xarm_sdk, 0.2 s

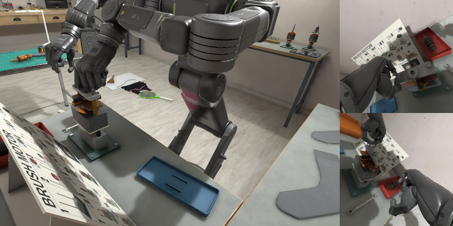R 436 -246 1020, 25 17 -95, 78 54 31, 33, tips 15 13 109, 15 80 110, 7 43 74, -10 40 66, -22 39 59. L 446 -21 1033, 0 1 -100, -98 -19 0, 0, tips 18 -35 106, 19 -56 107, 7 -45 64, -10 -42 58, -22 -41 52. Base. Camera 694 490 1303, -64 -56 -52, -69 72 6
right.set_servo_cartesian([435.7, -245.8, 1020.5, 162.2, 0.1, 124.5])
right.set_gripper_position(296)
right.move_thumb(15.0, 13.3, 109.4)
right.move_index(15.2, 80.4, 110.3)
right.move_middle(6.5, 43.1, 74.4)
right.move_ring(-9.7, 40.4, 65.7)
right.move_little(-21.7, 39.0, 59.1)
left.set_servo_cartesian([446.2, -20.9, 1033.3, 179.9, 0.5, -78.9])
left.set_gripper_position(2)
left.move_thumb(17.9, -35.1, 106.1)
left.move_index(19.0, -55.8, 107.5)
left.move_middle(6.6, -44.9, 64.0)
left.move_ring(-10.4, -41.6, 57.8)
left.move_little(-21.9, -41.4, 52.0)
base.move(0.0, 0.0, 0.0)

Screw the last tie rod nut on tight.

right.set_servo_cartesian([435.8, -245.6, 1020.5, 162.1, 0.1, 124.5])
right.set_gripper_position(297)
right.move_thumb(15.1, 13.6, 109.3)
right.move_index(15.2, 80.2, 110.3)
right.move_middle(6.5, 43.1, 74.1)
right.move_ring(-9.7, 40.4, 65.1)
right.move_little(-21.4, 39.0, 58.9)
left.set_servo_cartesian([445.2, -20.9, 1030.2, 179.9, 0.5, -78.9])
left.move_thumb(18.3, -38.0, 104.8)
left.move_index(19.5, -52.3, 105.7)
left.move_middle(6.6, -44.9, 63.9)
left.move_ring(-10.1, -41.4, 58.0)
left.move_little(-21.3, -40.6, 52.4)
base.move(0.1, 0.1, 0.0)
